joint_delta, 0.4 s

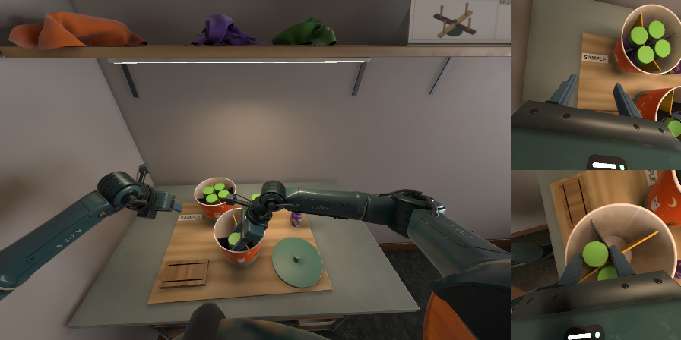R joints 58 38 -78 108 -109 62 -13, 425 -36 138, 9 47 -88, 98 -19 0, 52. L joints 52 40 -55 102 -134 78 34, 553 170 191, 48 -14 -87, -28 -96 0, 68. Torso joints 485. Base. Camera 114 -20 628, 78 -19 -59, -23 -97 0

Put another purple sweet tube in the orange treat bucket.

R533523526524537543531500 L518437478470482508500500 B500500500
